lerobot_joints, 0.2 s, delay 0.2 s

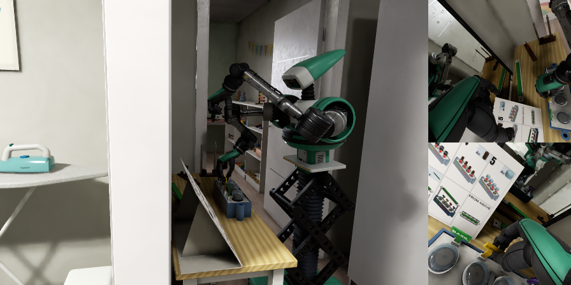R joints 92 22 -105 113 40 -80 106, 445 33 141, 6 6 -100, 100 -6 5, 0, tips 16 39 124, 24 53 125, 6 54 125, -10 43 56, -22 42 51. L joints 91 46 -54 92 98 -88 -13, 505 147 424, 0 0 -100, -50 87 0, 48, tips 15 -4 124, 15 -90 125, 6 -44 74, -10 -41 66, -22 -40 60. Torso joints 290. Base. Camera 826 1310 549, -24 -95 -18, -97 24 3
{"right_j1.pos": 92.1, "right_j2.pos": 22.3, "right_j3.pos": -105.1, "right_j4.pos": 113.5, "right_j5.pos": 40.4, "right_j6.pos": -80.4, "right_j7.pos": 105.5, "right_grip.pos": 0, "right_thumb_x.pos": 15.8, "right_thumb_y.pos": 39.1, "right_thumb_z.pos": 123.7, "right_index_x.pos": 24.2, "right_index_y.pos": 53.5, "right_index_z.pos": 125.1, "right_middle_x.pos": 6.1, "right_middle_y.pos": 53.6, "right_middle_z.pos": 124.6, "right_ring_x.pos": -10.0, "right_ring_y.pos": 42.5, "right_ring_z.pos": 56.0, "right_little_x.pos": -21.7, "right_little_y.pos": 41.5, "right_little_z.pos": 51.1, "left_j1.pos": 91.5, "left_j2.pos": 46.2, "left_j3.pos": -53.9, "left_j4.pos": 92.1, "left_j5.pos": 98.1, "left_j6.pos": -88.2, "left_j7.pos": -12.7, "left_grip.pos": 50, "left_thumb_x.pos": 14.7, "left_thumb_y.pos": -3.6, "left_thumb_z.pos": 124.1, "left_index_x.pos": 15.0, "left_index_y.pos": -90.0, "left_index_z.pos": 125.0, "left_middle_x.pos": 6.2, "left_middle_y.pos": -43.6, "left_middle_z.pos": 74.1, "left_ring_x.pos": -9.7, "left_ring_y.pos": -40.6, "left_ring_z.pos": 66.1, "left_little_x.pos": -21.6, "left_little_y.pos": -39.5, "left_little_z.pos": 59.5, "t1.pos": 290.0, "forward.pos": 0.0, "left.pos": 0.0, "turn_left.pos": 0.0}

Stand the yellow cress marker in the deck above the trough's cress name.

{"right_j1.pos": 91.4, "right_j2.pos": 21.5, "right_j3.pos": -105.5, "right_j4.pos": 112.7, "right_j5.pos": 39.8, "right_j6.pos": -81.0, "right_j7.pos": 106.0, "right_grip.pos": 0, "right_thumb_x.pos": 17.4, "right_thumb_y.pos": 48.2, "right_thumb_z.pos": 120.7, "right_index_x.pos": 22.7, "right_index_y.pos": 48.9, "right_index_z.pos": 123.5, "right_middle_x.pos": 5.7, "right_middle_y.pos": 49.0, "right_middle_z.pos": 122.1, "right_ring_x.pos": -10.5, "right_ring_y.pos": 42.1, "right_ring_z.pos": 56.3, "right_little_x.pos": -21.0, "right_little_y.pos": 40.8, "right_little_z.pos": 52.0, "left_j1.pos": 91.5, "left_j2.pos": 46.2, "left_j3.pos": -53.9, "left_j4.pos": 92.1, "left_j5.pos": 98.1, "left_j6.pos": -88.2, "left_j7.pos": -12.8, "left_grip.pos": 50, "left_thumb_x.pos": 14.8, "left_thumb_y.pos": -3.9, "left_thumb_z.pos": 124.2, "left_index_x.pos": 15.0, "left_index_y.pos": -90.2, "left_index_z.pos": 125.0, "left_middle_x.pos": 6.2, "left_middle_y.pos": -43.6, "left_middle_z.pos": 74.2, "left_ring_x.pos": -9.7, "left_ring_y.pos": -40.6, "left_ring_z.pos": 65.8, "left_little_x.pos": -21.5, "left_little_y.pos": -39.5, "left_little_z.pos": 59.6, "t1.pos": 290.0, "forward.pos": 0.0, "left.pos": -0.1, "turn_left.pos": 0.0}
